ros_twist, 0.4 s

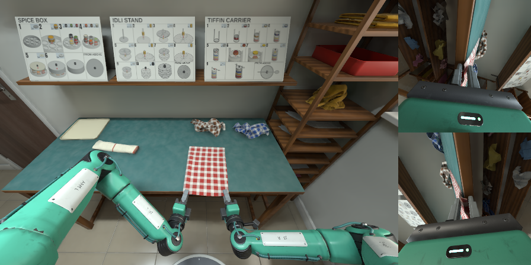R 444 -128 782, 96 11 -26, -26 -4 -96, 20. L 445 62 783, 94 -20 -26, 26 -5 97, 14. Base. Head 0 42. Camera 138 -1 1467, 74 0 -67, 0 -100 0

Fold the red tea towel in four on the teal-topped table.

right_twist: {linear: {x: -0.001, y: -0.002, z: -0.001}, angular: {x: 0.01, y: 0.00, z: 0.00}}
right_gripper: {position: 0.010}
left_twist: {linear: {x: 0.000, y: -0.001, z: 0.001}, angular: {x: 0.00, y: 0.00, z: 0.00}}
left_gripper: {position: 0.007}
cmd_vel: {linear: {x: 0.000, y: 0.000}, angular: {z: 0.000}}
head: {pan: 0.00, tilt: 0.00}
